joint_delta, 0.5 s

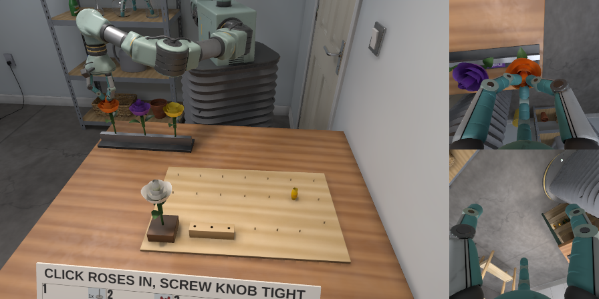R joints -1 136 7 108 -74 97 78, 348 -401 343, 0 0 -100, 0 100 0, 142, tips 0 -82 147, 71 41 147, -71 41 147. L joints 96 40 -80 88 -134 128 3, 550 244 200, 3 1 -100, 100 0 3, 9, tips 0 12 145, 12 -6 145, -11 -6 145. Torso joints 312. Base. Camera 492 1307 672, -28 -76 -58, -94 34 0

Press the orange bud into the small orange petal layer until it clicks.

R500499500501500499501500 L486501508504492497503491t500495497i492504496m508504496 B500500500
